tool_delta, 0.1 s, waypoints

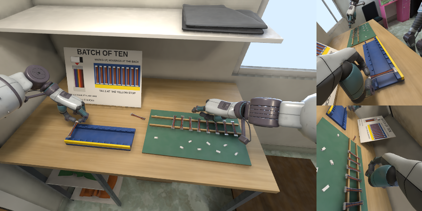R 241 538 454, 10 91 41, -80 -17 57, 0, tips 44 96 117, 40 136 150, 7 50 80. L -386 583 462, 2 99 -16, -100 2 1, 3, tips 24 -41 133, 27 -72 136, 9 -55 79. Base. Head 0 46. Camera 629, 0 72 70, 100 0 0

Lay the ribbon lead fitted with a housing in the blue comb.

R500501499501500499500t501500500i500501500m500500500 L496500513498502497497t501494498i501506497m500500500 B500500500 E501500
